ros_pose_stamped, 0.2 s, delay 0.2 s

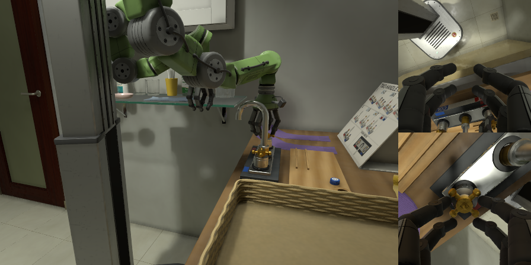R 476 94 97, 0 0 -100, -90 -43 0, 37, tips 19 -26 147, 18 27 147, -18 20 145, -18 -20 145. L 244 171 191, 0 0 -100, 70 71 0, 24, tips 18 20 147, 18 -20 147, -18 -20 147, -18 20 147. Base. Camera 155 -793 345, 8 96 -26, 100 -9 -1
right_pose: {position: {x: 0.4764, y: 0.0936, z: 0.0966}, orientation: {x: 0.845, y: -0.535, z: -0.001, w: 0.002}}
right_gripper: {position: 0.0370}
right_thumb: {thumb_x: 0.0188, thumb_y: -0.0258, thumb_z: 0.1465}
right_index: {index_x: 0.0184, index_y: 0.0272, index_z: 0.1466}
right_middle: {middle_x: -0.0184, middle_y: 0.0199, middle_z: 0.1448}
right_ring: {ring_x: -0.0184, ring_y: -0.0198, ring_z: 0.1449}
left_pose: {position: {x: 0.2441, y: 0.1708, z: 0.1910}, orientation: {x: -0.381, y: -0.925, z: 0.000, w: 0.001}}
left_gripper: {position: 0.0237}
left_thumb: {thumb_x: 0.0184, thumb_y: 0.0199, thumb_z: 0.1465}
left_index: {index_x: 0.0184, index_y: -0.0197, index_z: 0.1469}
left_middle: {middle_x: -0.0184, middle_y: -0.0197, middle_z: 0.1469}
left_ring: {ring_x: -0.0184, ring_y: 0.0197, ring_z: 0.1469}
base: {forward: 0.0000, left: 0.0000, turn_left: 0.000}

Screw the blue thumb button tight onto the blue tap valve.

right_pose: {position: {x: 0.4796, y: 0.0913, z: 0.1188}, orientation: {x: 0.845, y: -0.535, z: -0.001, w: 0.002}}
right_gripper: {position: 0.0358}
right_thumb: {thumb_x: 0.0188, thumb_y: -0.0266, thumb_z: 0.1465}
right_index: {index_x: 0.0184, index_y: 0.0266, index_z: 0.1465}
right_middle: {middle_x: -0.0184, middle_y: 0.0252, middle_z: 0.1462}
right_ring: {ring_x: -0.0184, ring_y: -0.0257, ring_z: 0.1462}
left_pose: {position: {x: 0.2442, y: 0.1709, z: 0.1909}, orientation: {x: -0.381, y: -0.925, z: -0.001, w: 0.000}}
left_gripper: {position: 0.0240}
left_thumb: {thumb_x: 0.0184, thumb_y: 0.0203, thumb_z: 0.1471}
left_index: {index_x: 0.0184, index_y: -0.0200, index_z: 0.1470}
left_middle: {middle_x: -0.0184, middle_y: -0.0200, middle_z: 0.1470}
left_ring: {ring_x: -0.0184, ring_y: 0.0201, ring_z: 0.1470}
